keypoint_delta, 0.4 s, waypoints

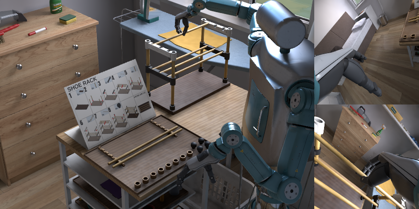R 129 1032 2401, 0 100 0, -69 0 72, 7, tips 15 35 124, 23 57 125, 7 57 125. L 137 1128 1335, 0 100 0, 98 0 17, 96, tips 15 12 123, 21 -106 124, 4 -106 125. Base. Camera 1362, 0 52 85, 100 0 0

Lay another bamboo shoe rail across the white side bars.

R499500499496500505505500495t501510497i499496498m499495497 L500500500 B500500500
